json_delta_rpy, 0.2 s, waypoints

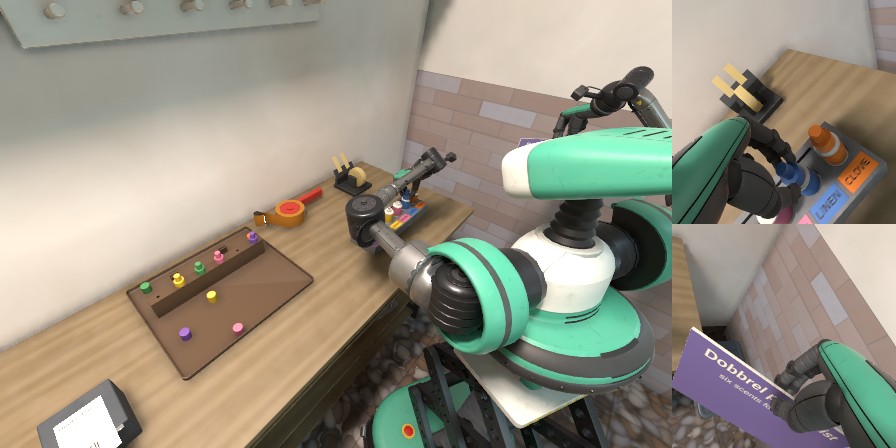R 395 -394 342, 0 0 -100, 94 -33 0, 0, tips 16 39 124, 24 53 126, 6 52 125, -10 43 56, -22 42 51. L 607 -35 103, 2 -4 -100, -99 -17 -2, 19, tips 15 -29 125, 24 -64 126, 6 -62 125, -10 -40 65, -21 -39 59. Base. Camera -177 538 717, 72 -27 -63, -34 -94 2

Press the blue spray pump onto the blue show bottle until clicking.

{"right": {"position": {"x": -0.2, "y": 0.1, "z": 0.4}, "thumb": {"thumb_x": 1.5, "thumb_y": 17.9, "thumb_z": -7.0}, "index": {"index_x": -2.7, "index_y": -9.7, "index_z": -3.9}, "middle": {"middle_x": -0.8, "middle_y": -8.2, "middle_z": -4.2}, "ring": {"ring_x": -0.3, "ring_y": -0.6, "ring_z": 0.3}, "little": {"little_x": 0.4, "little_y": 0.0, "little_z": 0.0}}, "left": {"position": {"x": -0.1, "y": 0.0, "z": -0.3}, "grip": 0.04, "thumb": {"thumb_x": 1.9, "thumb_y": -18.0, "thumb_z": -5.0}, "index": {"index_x": -1.6, "index_y": 9.2, "index_z": -2.5}, "middle": {"middle_x": -0.1, "middle_y": 7.6, "middle_z": -3.0}, "ring": {"ring_x": 0.0, "ring_y": 0.0, "ring_z": -2.8}, "little": {"little_x": 0.8, "little_y": -1.0, "little_z": -2.4}}, "base": {"forward": 0.0, "left": -0.2, "turn_left": 0.0}}
